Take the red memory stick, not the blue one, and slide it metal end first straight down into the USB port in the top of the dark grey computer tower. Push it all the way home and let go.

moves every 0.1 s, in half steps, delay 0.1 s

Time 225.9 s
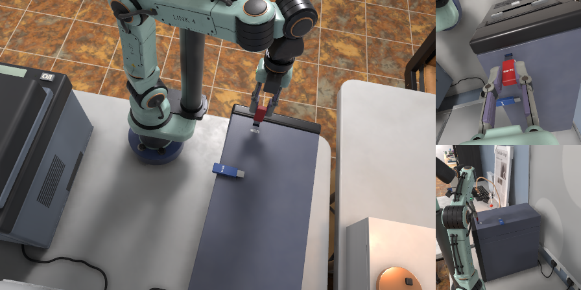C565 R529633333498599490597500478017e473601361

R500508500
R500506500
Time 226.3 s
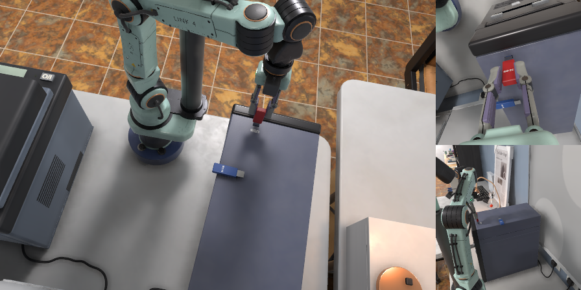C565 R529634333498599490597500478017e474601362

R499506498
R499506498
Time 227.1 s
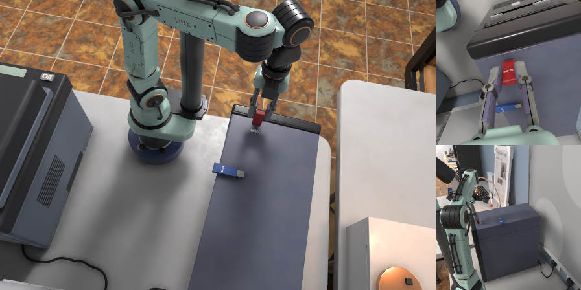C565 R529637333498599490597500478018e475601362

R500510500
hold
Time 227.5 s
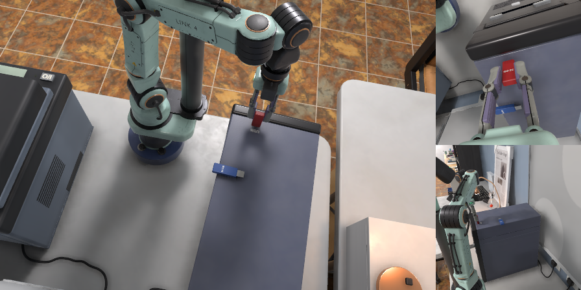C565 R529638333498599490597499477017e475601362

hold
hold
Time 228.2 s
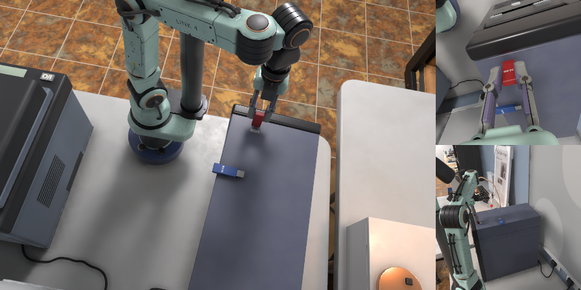C565 R529638333498599490597500477017e475601362

hold
hold
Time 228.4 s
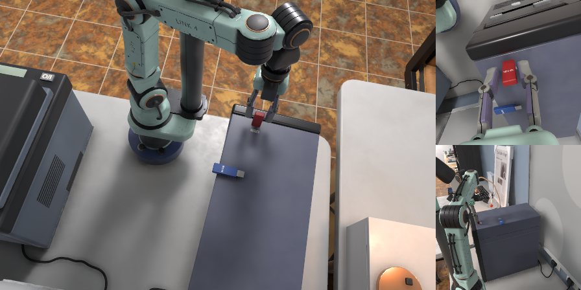C565 R529638333498599490597500477035e475601362

hold
hold
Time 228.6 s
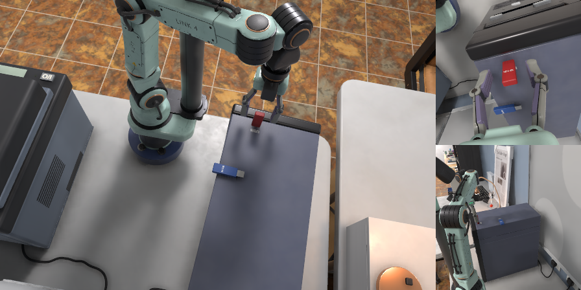C565 R529638333498599490597500477045e475601362

R502496499
R502480499
R501460497
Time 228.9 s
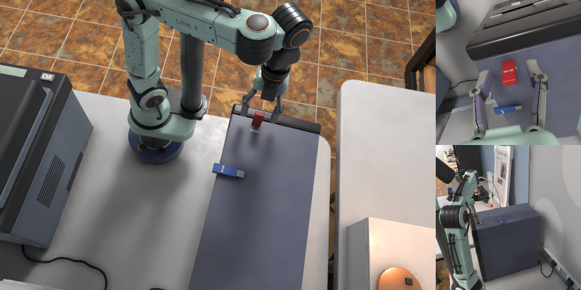C565 R529638333498599490597500477045e475601362

R497432486
R491414471
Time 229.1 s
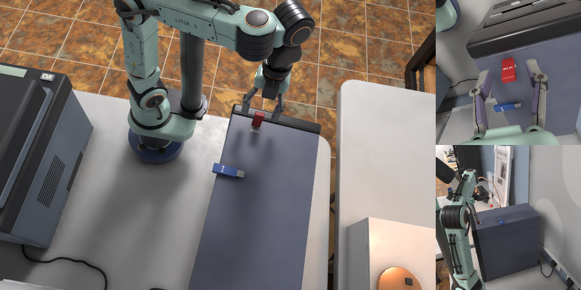C565 R530635333498599490597500477045e474601362

R487416454
R485432444
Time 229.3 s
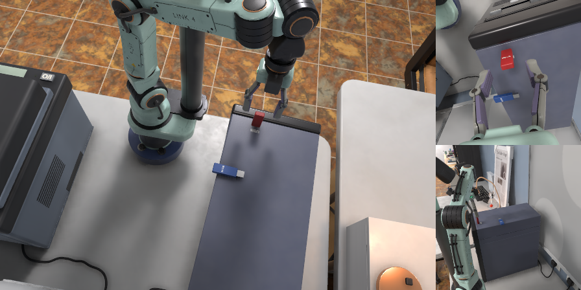C565 R529629331498599490597500477045e474601362

R489460453
R493480470
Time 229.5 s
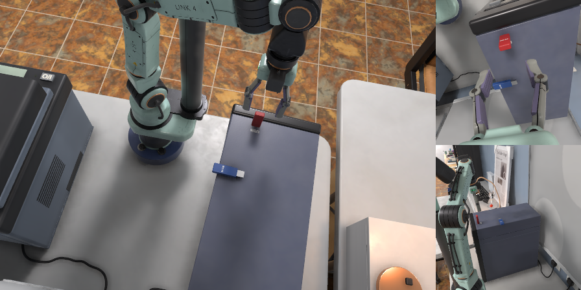C565 R528623327498599490597500477045e477601364

hold
hold
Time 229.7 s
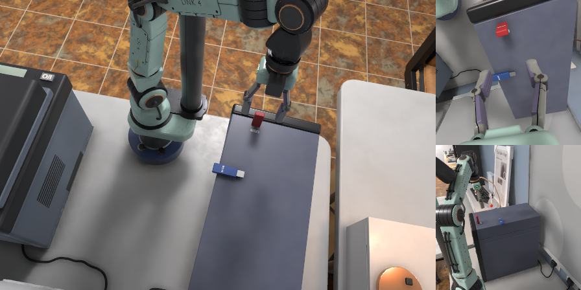C565 R527620324498600490597500477045e480602365

hold
hold
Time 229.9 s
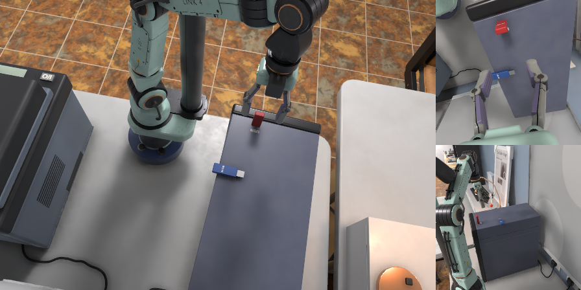C565 R527620323498599490597500477045e480602365

hold
hold
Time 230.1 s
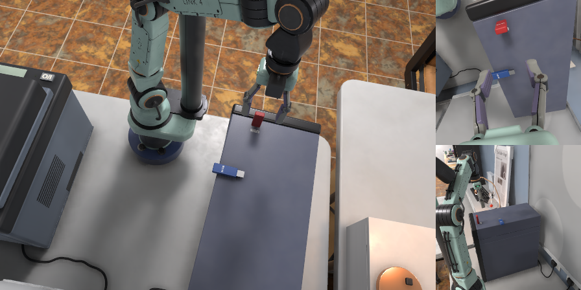C565 R527620323498599490597500477045e481602365

hold
hold
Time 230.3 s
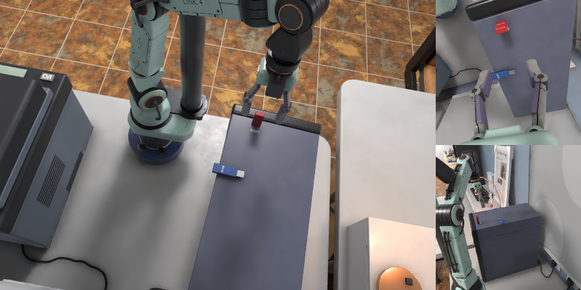C565 R527620323498599490597500477045e481602365

hold
hold
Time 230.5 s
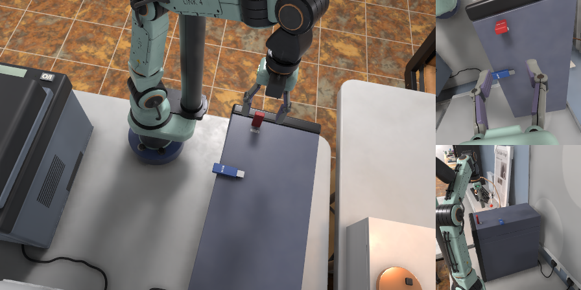C565 R527620323498599490597500477045e481602365

done
